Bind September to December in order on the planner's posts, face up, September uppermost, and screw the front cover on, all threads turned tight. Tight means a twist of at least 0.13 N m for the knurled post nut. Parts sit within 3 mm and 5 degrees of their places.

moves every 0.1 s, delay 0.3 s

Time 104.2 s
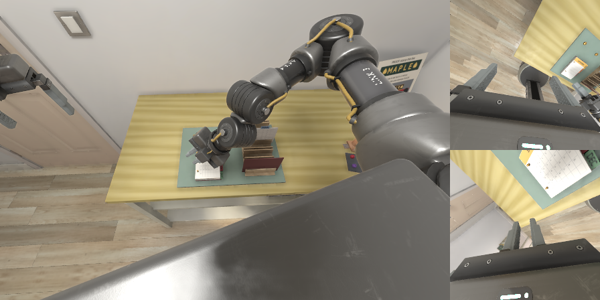C558 R474625319437577512564560452022e562551352 L396576317500600500594500535110e376496259 E480557

R520510514499516488500e471476496
R521510512500516488500
R522509511500516488500
R521509509500516488500
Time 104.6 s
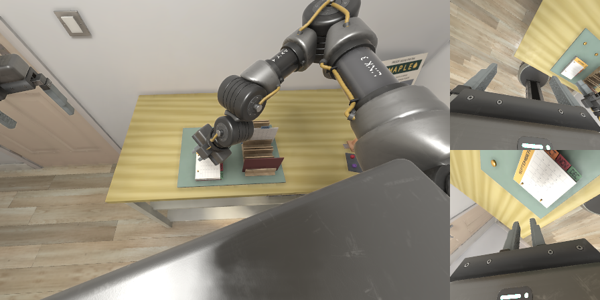C558 R480628325452585520561549437022e552541352 L396576317500600500594500535110e376496259 E480557

R521508507500516488500
R522507505500515488500
R522505504499515487500
R522503503499515487503
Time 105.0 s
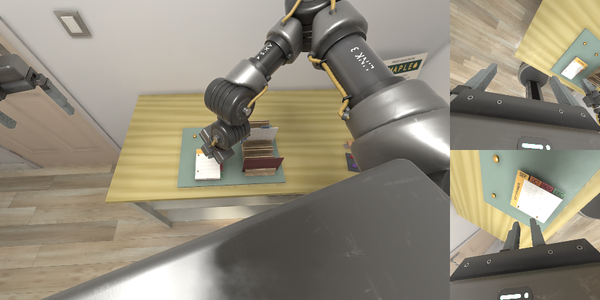C558 R489632329472592528553539425022e541535349 L396576317500600500594500535110e376496259 E480557

R521501501499515487500
R521501499498515486505
R520499497497514486500e481491491
R520497496497513486500e483488491
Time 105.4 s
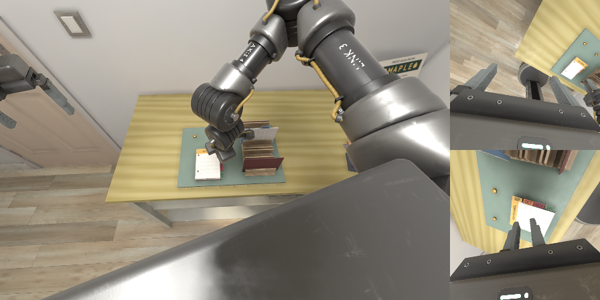C558 R497634331494595531542530414022e532531346 L396576317500600500594500535110e376496259 E480557

R519495495496513486500e486489492
R518494494495513486500e490491494
R517492492494513486500e488490492
R517490491494512486500e488487491
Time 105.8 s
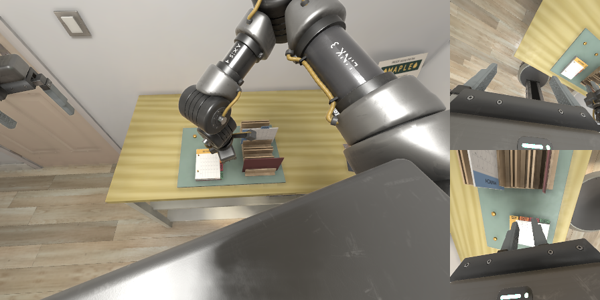C558 R505633330518595526530520407027e525528343 L396576317500600500594500535110e376496259 E480557

R516489490493512487500e490490492
R516491490493511488500
R515499492495508491500
R513507496497505495500
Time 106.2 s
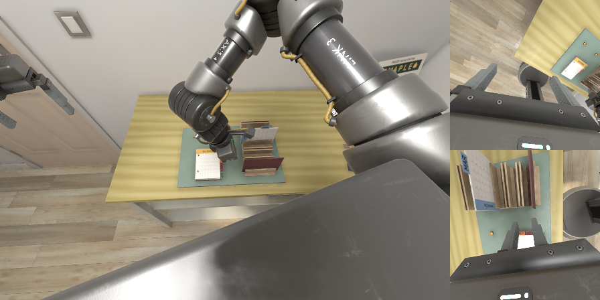C558 R512630327539591514516508402027e521523339 L396576317500600500594500535110e376496259 E480557

R508508498
R503504500499500499500
hold
hold
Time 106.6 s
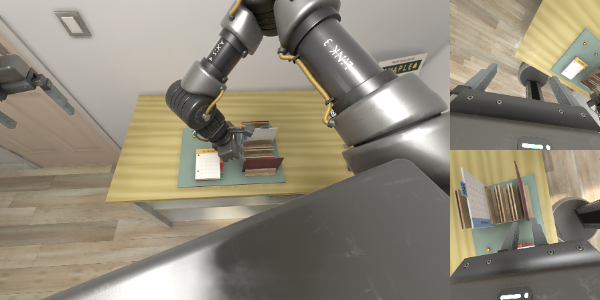C558 R518630324549587504506501400027e521526340 L396576317500600500594500535110e376496259 E480557

R500500499
R502504500
R506510500
R510517500
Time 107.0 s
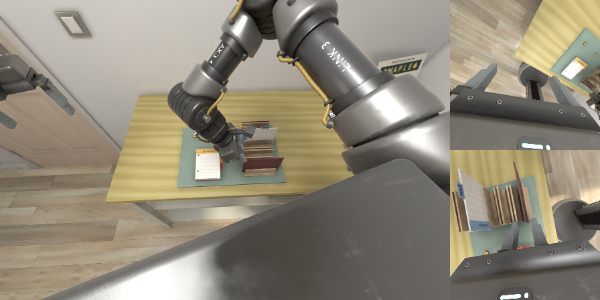C558 R518631324550587504506501400027e521526340 L396576317500600500594500535110e376496259 E480557

R512521500
R512520501
R510516501
R506510500
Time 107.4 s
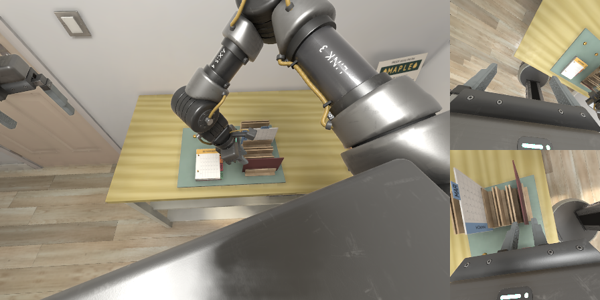C558 R521635324550587503506500400027e522531342 L396576317500600500594500535110e376496259 E480557

R503504500
R500501500
hold
R500500500500501500474
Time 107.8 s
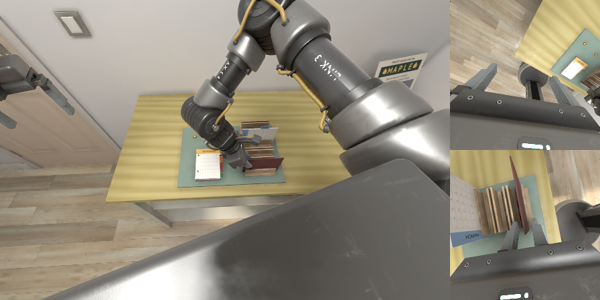C558 R524641324550587503506500400027e523535343 L396576317500600500594500535110e376496259 E480557

hold
hold
hold
hold
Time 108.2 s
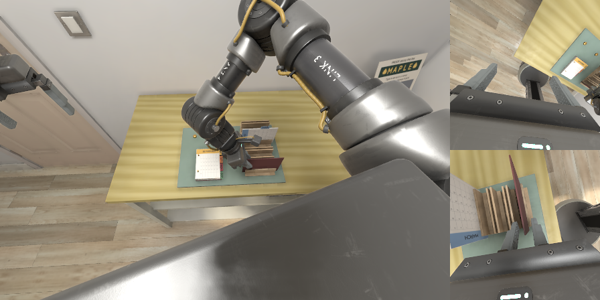C558 R524641324550587503505501400012e524536344 L396576317500600500594500535110e376496259 E480557

hold
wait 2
R500489500
R499478500500499500500
R495467500501498502500
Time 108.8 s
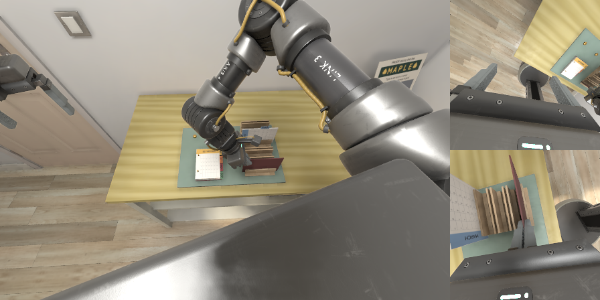C558 R524641324550587503505501400002e524536344 L396576317500600500594500535110e376496259 E480557

R490464500501496504500e507463494
R479467502501493509500e507463492
R470474502501490512500
R467481504502488514500
